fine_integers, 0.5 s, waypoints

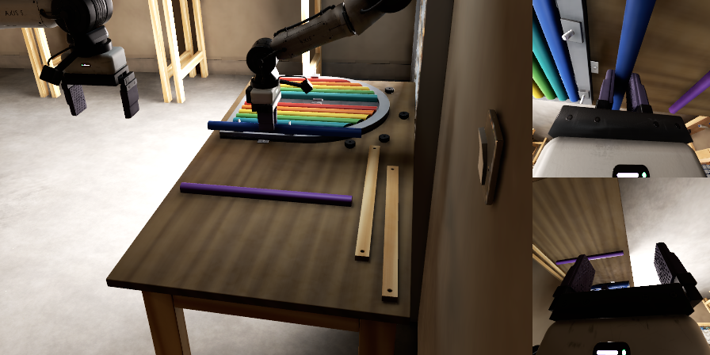R 443 74 298, 0 0 -100, 0 -100 0, 94. L 24 261 84, 0 0 -100, 100 0 0, 21. Base. Camera 1254 589 669, -83 -23 -50, -24 97 -6
44306,7381,29798,-31412,0,-8,9400,2413,26084,8409,-22188,-22192,-11,2123,0,0,0

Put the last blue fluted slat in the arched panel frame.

44256,7366,29776,-31416,0,0,9400,-18002,27902,9993,-21547,-21560,739,25,14,1,0
